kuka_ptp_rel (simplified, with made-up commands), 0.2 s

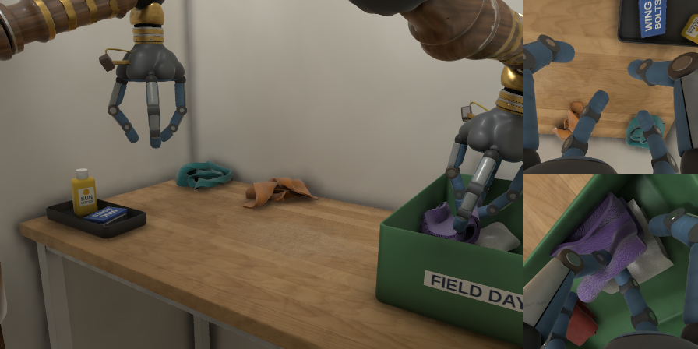R joints 34 24 -18 62 21 -89 74, 659 -415 88, 2 25 -97, -6 -97 -25, 7, tips 0 -12 180, 72 0 179, 1 14 180, -90 0 179. L joints -52 -8 39 115 6 -109 -30, 478 179 198, 0 -1 -100, -71 70 0, 40, tips 0 42 179, 70 0 179, 0 -17 179, -69 0 179. Torso joints 657. Base. Camera -181 -481 339, 83 50 -25, 52 -86 0

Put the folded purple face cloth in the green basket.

R: PTP_REL {A1 0.50, A2 1.72, A3 1.01, A4 -4.51, A5 2.08, A6 1.34, A7 -2.71}
R: GRIP(0.0)
